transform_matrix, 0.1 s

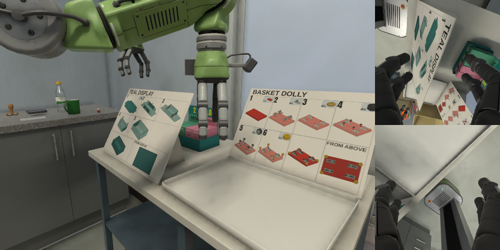R 469 -364 217, 0 0 -100, -70 -71 0, 126, tips 19 -75 146, 18 75 146, -18 75 146, -18 -75 146. L 600 170 331, -4 -18 -98, 96 27 -9, 90, tips 19 53 147, 18 -53 147, -18 -53 147, -18 52 147. Base. Camera 129 -661 320, 66 72 -23, 73 -68 -1
right matrix: 0.713 -0.701 -0.004 0.469 -0.701 -0.713 0.000 -0.364 -0.002 0.003 -1.000 0.217; gripper: 0.126; thumb: 0.019 -0.075 0.146; index: 0.018 0.075 0.146; middle: -0.018 0.075 0.146; ring: -0.018 -0.075 0.146
left matrix: -0.277 0.960 -0.039 0.600 0.948 0.267 -0.175 0.170 -0.158 -0.085 -0.984 0.331; gripper: 0.090; thumb: 0.019 0.053 0.147; index: 0.018 -0.053 0.147; middle: -0.018 -0.053 0.147; ring: -0.018 0.052 0.147
base: 0.000 0.000 0.000

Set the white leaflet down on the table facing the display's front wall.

right matrix: 0.713 -0.701 -0.004 0.469 -0.701 -0.713 -0.002 -0.364 -0.001 0.004 -1.000 0.217
left matrix: -0.334 0.942 0.038 0.587 0.935 0.336 -0.112 0.222 -0.119 -0.002 -0.993 0.329; thumb: 0.019 0.054 0.147; ring: -0.018 0.053 0.147
